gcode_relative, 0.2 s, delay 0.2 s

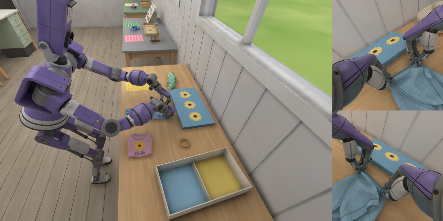R 656 -73 28, -5 22 -97, 97 25 0, 0, tips 16 38 125, 22 51 126, 3 52 125, -13 47 122. L 660 37 29, -5 -21 -98, -97 24 0, 0, tips 15 -38 125, 22 -49 125, 4 -51 125, -12 -47 122. Base. Camera 472 -837 841, 16 70 -70, 98 -19 4

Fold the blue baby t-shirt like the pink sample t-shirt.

T1 G91 G1 X-6.5 Y0.6 Z15.7 A-0.1 B-0.6 C0.0 S0.0
T2 G91 G1 X-6.9 Y0.2 Z16.0 A-0.2 B-0.6 C0.1 S0.5
